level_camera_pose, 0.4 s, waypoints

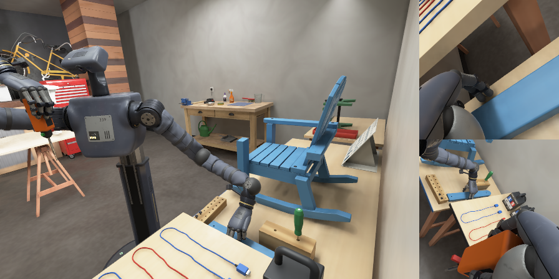R -549 81 651, 0 100 0, 100 0 -6, 37, tips 20 20 124, 19 71 125, 3 73 126, -12 62 121, -28 67 109. L 61 641 671, 0 100 0, 64 0 77, 72, tips 15 -3 124, 24 -90 125, 7 -90 125, -10 -40 66, -21 -39 60. Base. Camera 664, -2 30 95, 100 7 0
R363520413500600500600500494037t500500500i500500500m500500500r500500500l500500500 L515660418500600500564500577072t500500500i500500500m500500500r500500500l500500500 B500500500

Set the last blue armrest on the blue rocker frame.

R363520413500600500600500494023t497530490i501485496m502488496r500498499 L523660411500600500564500577072
